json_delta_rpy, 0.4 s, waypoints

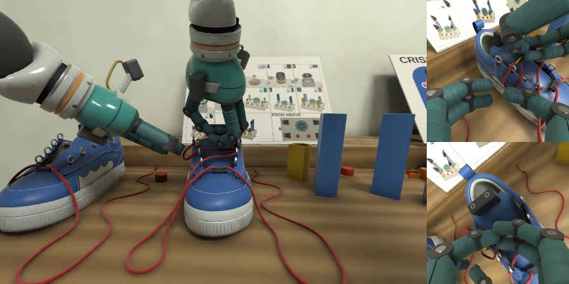R 519 0 108, 59 1 -81, -45 -83 -33, 0, tips 0 -6 129, 12 2 130, -12 4 131. L 506 70 91, 58 -62 -53, -75 -66 -5, 12, tips 0 15 130, 12 -14 130, -12 -14 131. Base. Head 0 10. Camera 187 0 158, 98 0 -17, 0 -100 0

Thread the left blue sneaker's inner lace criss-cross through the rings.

{"right": {"position": {"x": -1.0, "y": -4.1, "z": 0.2}, "thumb": {"thumb_x": 0.0, "thumb_y": 3.3, "thumb_z": -2.3}, "index": {"index_x": 0.0, "index_y": -2.2, "index_z": -1.0}, "middle": {"middle_x": 0.0, "middle_y": -3.1, "middle_z": -2.5}}, "left": {"position": {"x": 0.1, "y": -0.2, "z": 0.0}, "thumb": {"thumb_x": 0.0, "thumb_y": 0.1, "thumb_z": -0.1}, "index": {"index_x": 0.0, "index_y": -0.1, "index_z": -0.1}, "middle": {"middle_x": 0.0, "middle_y": -0.1, "middle_z": -0.1}}, "base": {"forward": 0.1, "left": -0.1, "turn_left": 0.0}, "head": {"pan": 0.1, "tilt": 0.0}}
